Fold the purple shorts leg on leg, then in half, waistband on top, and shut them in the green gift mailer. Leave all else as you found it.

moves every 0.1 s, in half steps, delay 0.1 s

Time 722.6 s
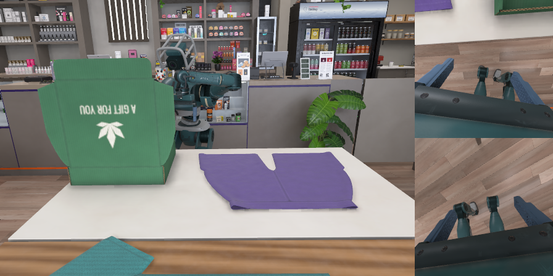C518 R399592634499600499405500531110e340548678 L471583587499600500405499530110e537540621

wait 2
B501503502
B503506505
B505509507
B506512509
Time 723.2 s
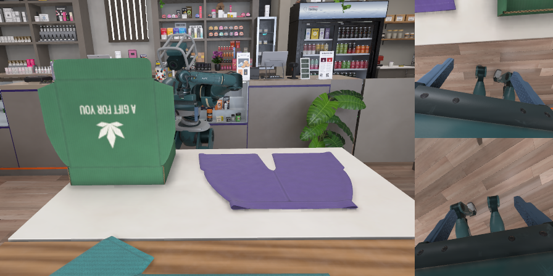C518 R401592632499600499405500530110e341548677 L473583586499600500404499529110e539540621

B507515511
B509517514
B510520515
B511522517
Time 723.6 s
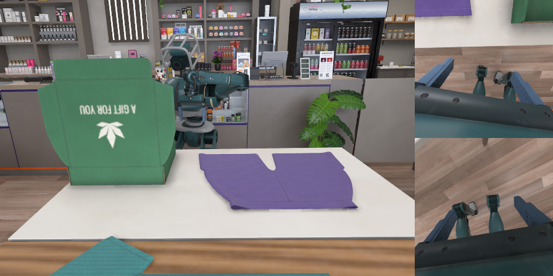C518 R410592624499600499403500526110e348548668 L484583581499600500403499526110e547540619

B512525519
B513527521
B514529522
B515531524
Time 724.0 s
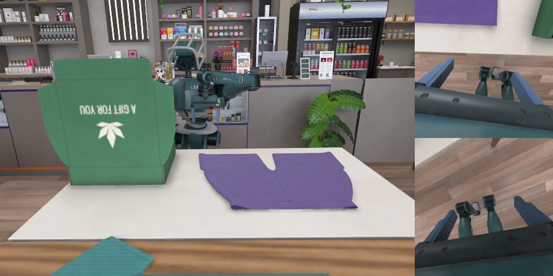C518 R425592613499600499402500520110e360548653 L501583574499600500402499520110e562540616

B516533525
B516534526
B517535527
B518537529
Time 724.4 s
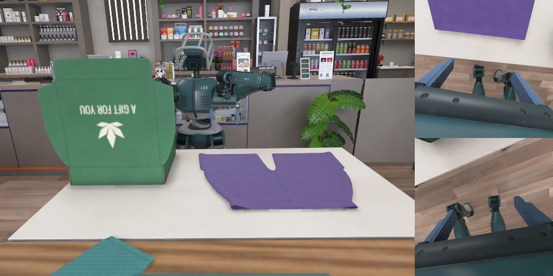C518 R445592600500600499401500513110e377548635 L524583567499600500401499512110e581540613

B518538529
B518539530
B519539530
B519539531
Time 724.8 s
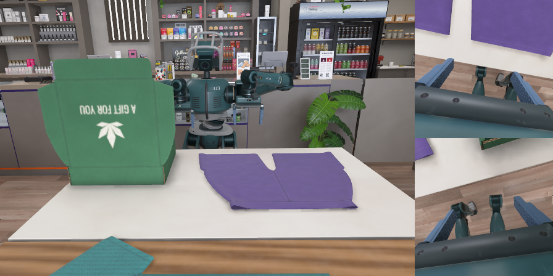C518 R470592586500600499400500503110e398548616 L552583561499600499400499503110e604540612

B519539531
B519539530
B518539529
B518539529
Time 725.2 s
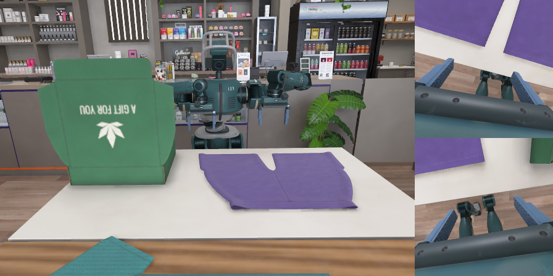C518 R497592575500600499400500494110e423548597 L581583557499600499400499494110e627540613

B518538529
B518537529
B517535528
B516534526
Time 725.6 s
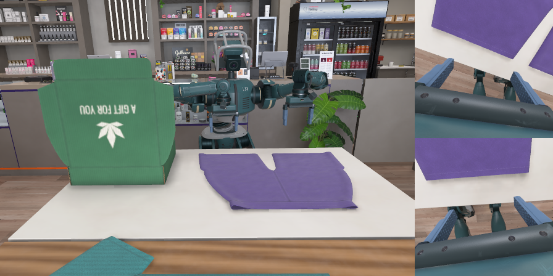C518 R524592566500600499401500485110e448548582 L609583557499600499401499485110e650540616

B516532525
B515531524
B514529522
B513527520
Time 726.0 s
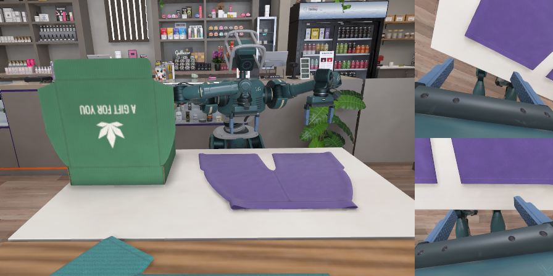C518 R547593561500600499403499478110e471548570 L632583558499600499403499477110e670540621

B512525519
B511522517
B510519515
B508516513
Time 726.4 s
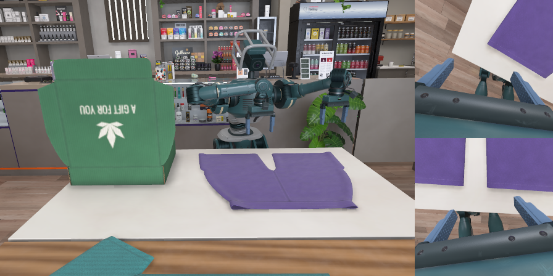C518 R564592558500600499404499472110e488548563 L650583560499600499404499472110e684540625

B507514511
B506512509
B504509507
B503506505
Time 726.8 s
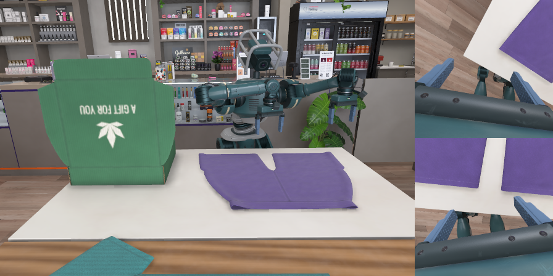C518 R574592557500600499405500469110e499548559 L659583561499600499405499469110e692540628

hold
hold
hold
hold
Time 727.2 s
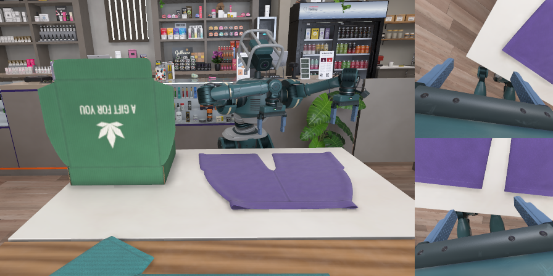C518 R576592557500600499405500468110e502548558 L661583562499600499405499468110e694540629

hold
B501500500
B509499498
B522498495
B537496492
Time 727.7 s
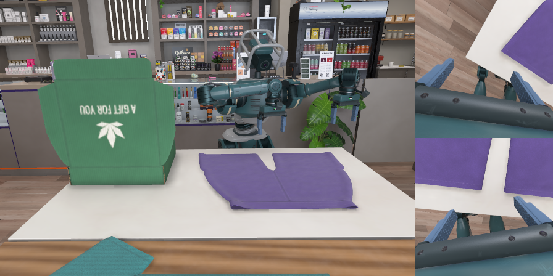C518 R576592555500600499405500469110e502548557 L661582559500600499405499469110e695540627

B548494490
B556493488
B558493488
B557494488
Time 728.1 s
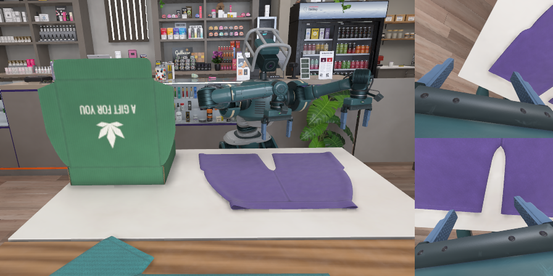C518 R576592533500600499404500472110e502548540 L662583535499600499404499472110e697540604

B550494489
B541495491
B529497494
B514499497
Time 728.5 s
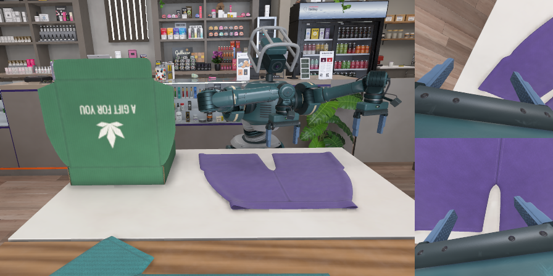C518 R577593512500600499403500475110e503548520 L662583511499600500403499475110e700540578

hold
hold
hold
hold
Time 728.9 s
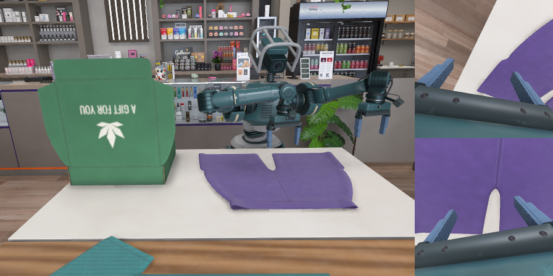C518 R577592511500600499403500475110e503548517 L662583509499600499403499475110e700540574

hold
R503500494500500500493 L497500504500500500493
R520502460493504499500 L487508523500504500500
R536502427486508499490 L476514544500508500487
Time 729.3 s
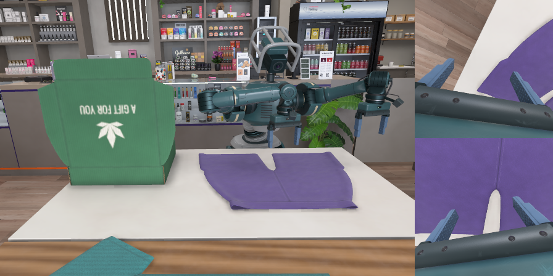C518 R578592509500600498403500476103e503548517 L662583510499600499403499475104e700540574

R543502414483508498500 L471518552500510500500
R542504417485508497493 L471520552500510500493
R540508418483508498500 L471522549502510499500
R540508420483508498492 L474520545503508501493
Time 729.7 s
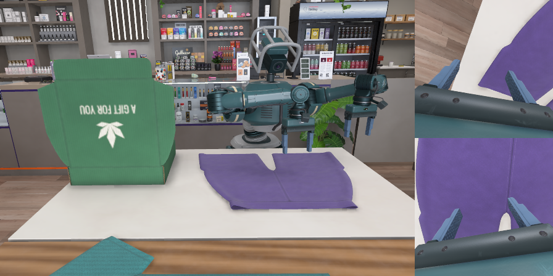C518 R587593491501599487402499482089e513548514 L656587521500600499402500483088e704541578

R539508423482508496500 L475520543501508502500e507500512
R534508428482508496493 L477522537500510500492
R532508431483508498500 L477522534502510499500
R533510433483508498493 L478524532503508501493
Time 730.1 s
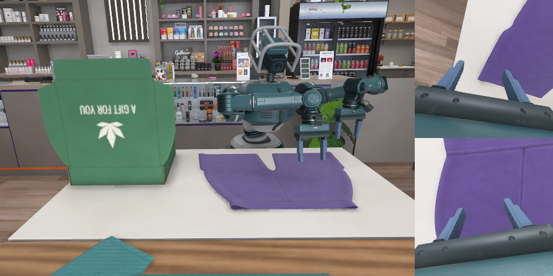C518 R595595474502597475401499488074e522549512 L650592530500600500401500490073e706542581

R531510439482508496500 L479524529500510500500
R527510445483508498495 L482526525500510500496
R525514448486508499500 L483526523500506500500
R526518450488506499496 L483528520500504500495
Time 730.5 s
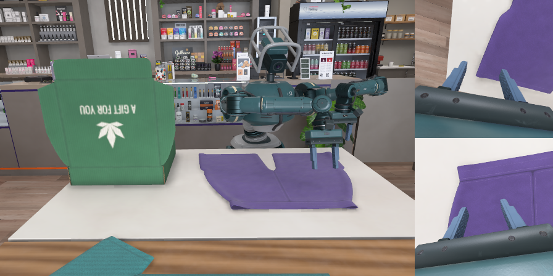C518 R601597461502593463400500494062e531550512 L646597536500600500400500496063e706544581

R523522454488504499500 L482528518501504502500
R521526458488504499495 L484528517501504502495
R521532462490504498500 L486530516500504500500
R520534465490504498495 L487532514500504500495
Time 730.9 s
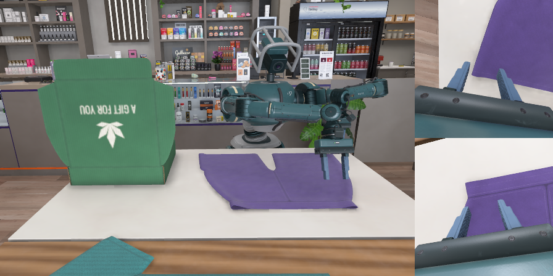C518 R606602451500590456400500498053e540554512 L642604540500600500400500499053e706546580

R516538467491504500500 L488534511
R514534470491504500500 L490532507500502500500
R508522485 L495518503
R503506496 L498506501e497494499
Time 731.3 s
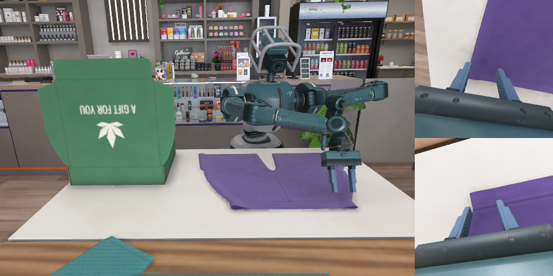C518 R610610444499587451400500501048e548559513 L640611542500600500400500501048e706549578

hold
hold
R501510497 L500510500
R500522496 L500520500
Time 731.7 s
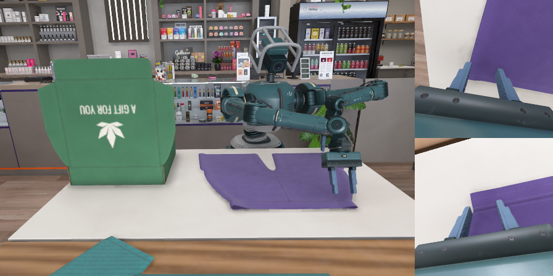C518 R610610444499587450400500501048e548559513 L640611542500600500400500501048e706548578

R500526496 L500524500
R500520496 L500522500
R501516497499502498500 L500518500
R502514499 L500514500
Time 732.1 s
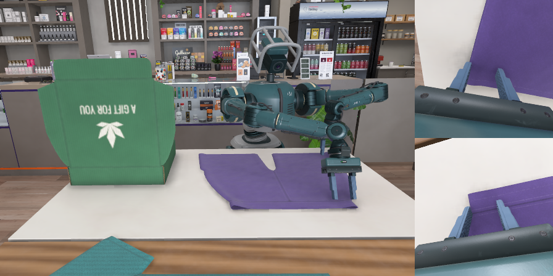C518 R610615443499587450400500501048e549562513 L640616543500600500400500501048e706551577

R500510500500500500500 L500510500
R500508500 L500508500
R500508500 L500506500
R500510500 L500504500
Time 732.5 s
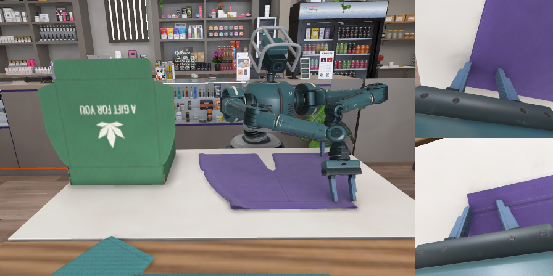C518 R610616443499587450400500502048e549563513 L640618543500600500400500501048e706552577

R500510500500500500500
hold
hold
R498510501502500499494 L497504499500502500494
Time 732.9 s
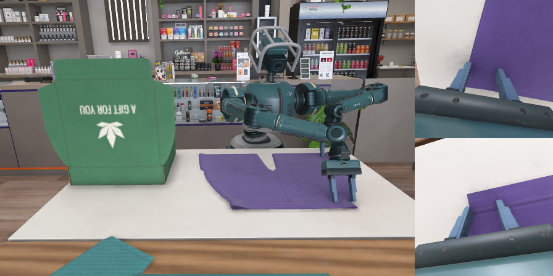C518 R610616443499586449400500502048e549563513 L640619543500600500400500501048e706552577

R496510500502500499490 L497504499500502500490
R496510500 L496504500500500500490
R497510499502500499494 L496504500500500500495
R496510500 L496504500
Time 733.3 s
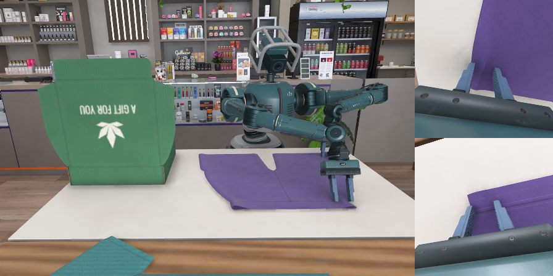C518 R609616443499586449400500502034e548563513 L639619543500600499400500502033e706552576

R494510501502500499496 L496504500502500499496
R493512499 L496504500
R493512499 L496504500
hold
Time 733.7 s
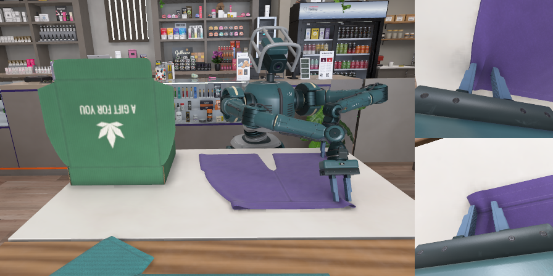C518 R609616443500586449400500502029e547563512 L638619543500600500400500502029e705552575

hold
hold
R495510498501500502495 L497504499500500500494
R492510497501500502490 L496504500500500500490
R493510499 L494504501500500500490
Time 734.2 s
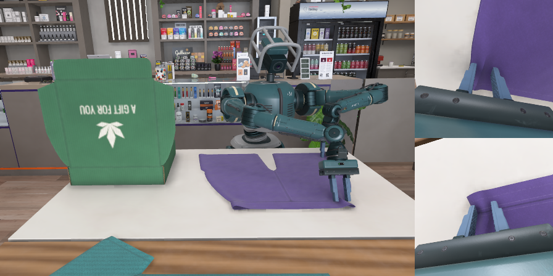C518 R608616443499586449400500501025e547563512 L637619543500600499400500502028e705552575

R495510498502500499496 L496504500502500499495
R493510499 L496504500
R493508499502502499495 L496504500501500502496
R492508497 L494504501501500502500
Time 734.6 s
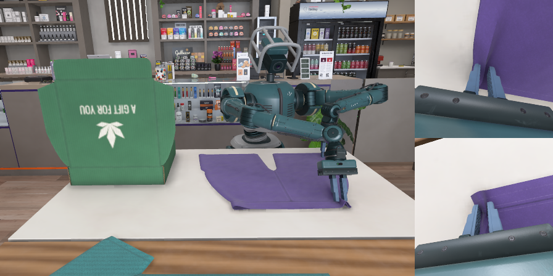C518 R607616443500586449400500501015e545562512 L636619543500600500400500502015e704552573

R494508497500500500495 L494504501502500499494
R490506498500500500495 L493502499502500499494
R493506499 L493502499
R495506498
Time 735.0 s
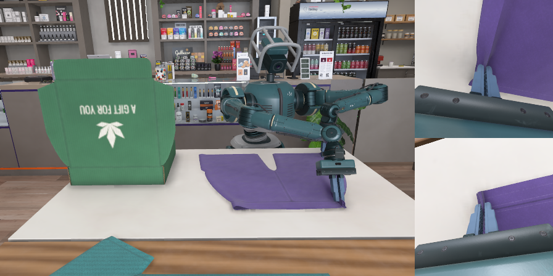C518 R606616443500586449400501502006e544562512 L635619543500600500400500502003e703552572

R495506498
R495506498501500502490
hold
hold
